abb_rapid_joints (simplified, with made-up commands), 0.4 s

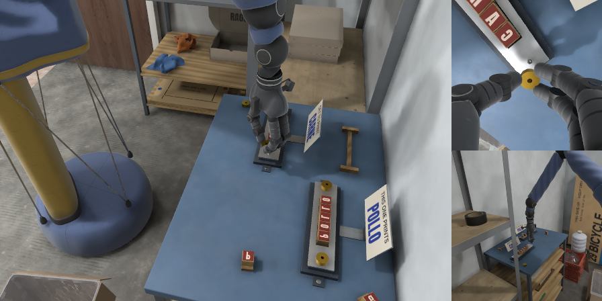R joints -19 131 -32 114 -28 15 -158, 471 -748 79, 0 -4 -100, 13 -99 4, 14, tips 0 -18 176, 15 18 178, -15 19 178. Torso joints 681. Base. Camera 35 -1345 761, 33 63 -70, 88 -47 -1
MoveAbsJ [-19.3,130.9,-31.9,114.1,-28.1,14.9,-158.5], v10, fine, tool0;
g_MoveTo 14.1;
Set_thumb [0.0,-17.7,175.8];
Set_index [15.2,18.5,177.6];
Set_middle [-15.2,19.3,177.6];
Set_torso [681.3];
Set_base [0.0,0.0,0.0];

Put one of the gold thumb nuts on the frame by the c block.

MoveAbsJ [-20.3,130.0,-31.5,113.9,-27.9,13.5,-158.8], v40, fine, tool0;
g_MoveTo 0.0;
Set_thumb [0.0,1.4,167.7];
Set_index [15.2,2.0,171.1];
Set_middle [-15.2,2.3,171.4];
